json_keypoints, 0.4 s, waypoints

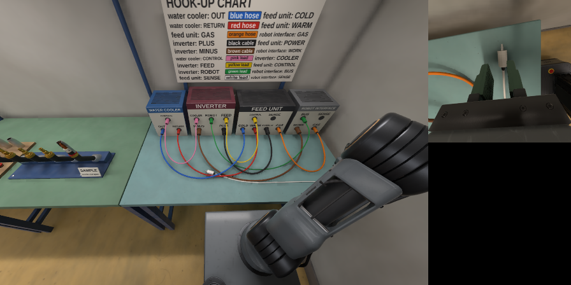R 287 -411 61, 1 -40 -92, -100 -1 -1, 25. Base. Camera 17 164 628, 65 -2 -76, -3 -100 0
{"arm": {"points": [285.8, -362.3, 171.0, 310.0, -410.4, 61.4, 264.6, -410.7, 60.9]}, "base": [0.0, 0.0, 0.000]}

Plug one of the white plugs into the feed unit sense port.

{"arm": {"points": [287.8, -374.8, 166.3, 307.1, -424.4, 56.4, 261.9, -420.1, 55.8]}}
